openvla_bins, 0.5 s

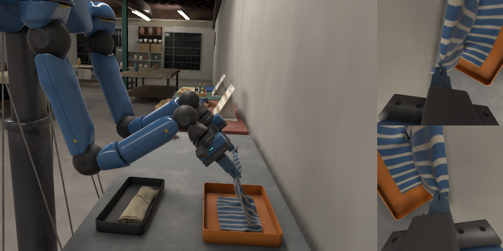R 138 142 978, 67 73 13, 74 -64 -18, 3. L 150 77 1173, 67 73 13, -74 64 19, 2. Base. Camera 1342, 4 -97 -22

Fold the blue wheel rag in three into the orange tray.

117 154 133 130 127 137 15 117 153 134 128 127 137 0 128 128 128
